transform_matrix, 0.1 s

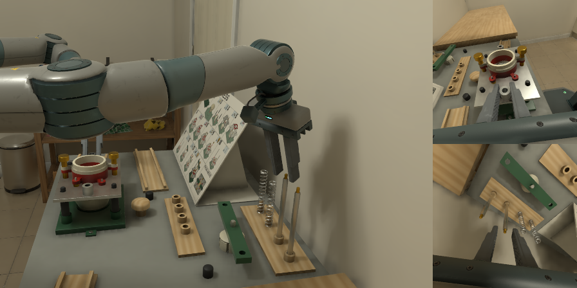R 883 -248 991, 30 15 -94, -45 89 0, 34. L 461 94 916, -1 -83 -56, -100 1 -1, 24. Base. Camera 536 -932 1326, 25 90 -35, 97 -25 4
right matrix: -0.839 -0.454 0.301 0.883 -0.427 0.891 0.153 -0.248 -0.338 0.000 -0.941 0.991; gripper: 0.034
left matrix: -0.012 -1.000 -0.007 0.461 -0.557 0.013 -0.830 0.094 0.830 -0.006 -0.557 0.916; gripper: 0.024
base: 0.000 0.000 0.000

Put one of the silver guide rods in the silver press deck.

right matrix: -0.838 -0.454 0.302 0.883 -0.427 0.891 0.154 -0.248 -0.339 0.000 -0.941 0.962
left matrix: -0.015 -1.000 -0.007 0.461 -0.560 0.014 -0.828 0.094 0.828 -0.009 -0.560 0.913; gripper: 0.014
